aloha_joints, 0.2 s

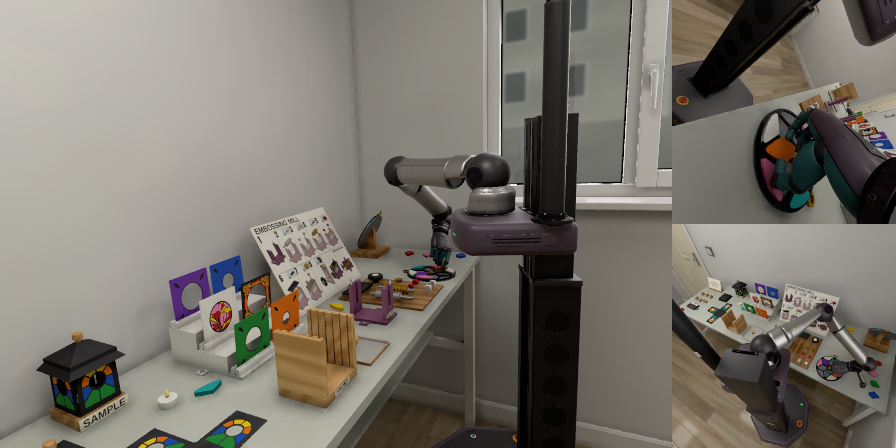R joints 45 89 -57 79 -114 -99 -43, 172 -370 14, 27 12 -96, -18 98 7, 19, tips 17 23 107, 17 69 108, 7 45 63, -10 42 56, -23 42 51. Torso joints 774. Base. Camera 258 1208 485, 18 -97 -18, -98 -17 -6
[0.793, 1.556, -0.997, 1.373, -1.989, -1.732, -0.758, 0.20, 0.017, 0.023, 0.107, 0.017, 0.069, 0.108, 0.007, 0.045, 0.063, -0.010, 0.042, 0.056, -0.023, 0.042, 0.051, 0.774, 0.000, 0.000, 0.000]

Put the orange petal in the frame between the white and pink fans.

[0.710, 1.538, -1.021, 1.475, -1.945, -1.614, -0.759, 0.05, 0.017, 0.027, 0.105, 0.018, 0.062, 0.106, 0.007, 0.045, 0.063, -0.011, 0.043, 0.056, -0.022, 0.042, 0.051, 0.774, 0.000, 0.000, 0.000]
